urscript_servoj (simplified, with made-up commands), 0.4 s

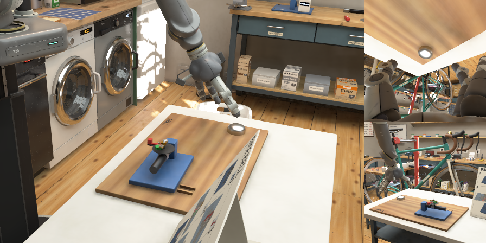R joints -35 44 0 106 -33 0 -75, 605 390 966, 41 29 -86, -78 61 -16, 140, tips 0 -84 176, 30 125 157, 0 80 179, -30 124 158. Torso joints 889. Camera 1243 -713 1478, -53 74 -42, 80 60 4
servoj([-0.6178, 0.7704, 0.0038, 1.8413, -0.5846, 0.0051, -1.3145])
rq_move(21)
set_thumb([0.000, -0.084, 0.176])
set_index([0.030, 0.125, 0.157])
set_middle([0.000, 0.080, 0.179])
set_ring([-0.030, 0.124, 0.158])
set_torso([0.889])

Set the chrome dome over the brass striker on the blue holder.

servoj([-0.4206, 0.8892, 0.2811, 1.5654, -0.6159, 0.5065, -1.6616])
rq_move(66)
set_thumb([0.000, -0.072, 0.176])
set_index([0.030, 0.124, 0.157])
set_middle([0.000, 0.062, 0.178])
set_ring([-0.030, 0.125, 0.157])
set_torso([0.891])
